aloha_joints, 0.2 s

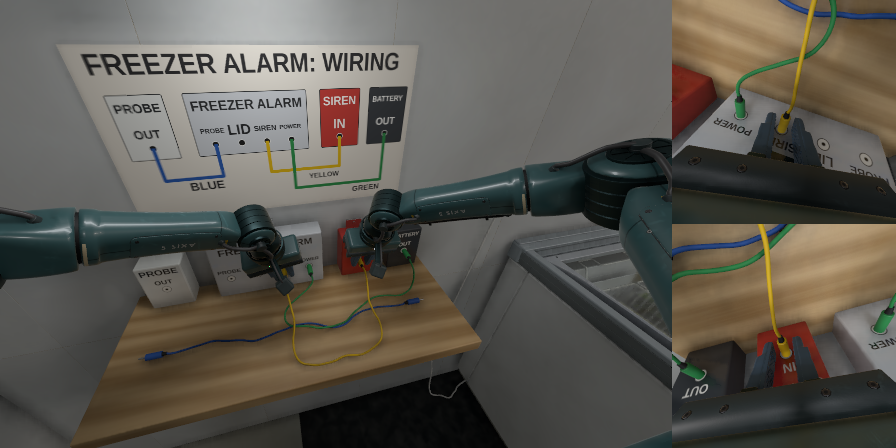R joints 102 37 -121 93 -102 50 -117, 578 -188 64, 41 6 -91, -1 100 6, 24. L joints 96 14 -112 82 -103 54 -101, 573 -1 65, 40 -16 -90, -1 98 -18, 22. Torso joints 398. Base. Camera 116 -20 496, 81 -19 -56, -22 -97 0
[1.674, 0.237, -1.950, 1.432, -1.799, 0.939, -1.764, 0.20, 1.787, 0.653, -2.108, 1.624, -1.780, 0.872, -2.049, 0.22, 0.398, 0.000, 0.000, 0.000]

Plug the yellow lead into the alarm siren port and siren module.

[1.674, 0.238, -1.950, 1.432, -1.798, 0.940, -1.763, 0.25, 1.788, 0.653, -2.108, 1.625, -1.781, 0.873, -2.048, 0.25, 0.398, 0.000, 0.000, 0.000]
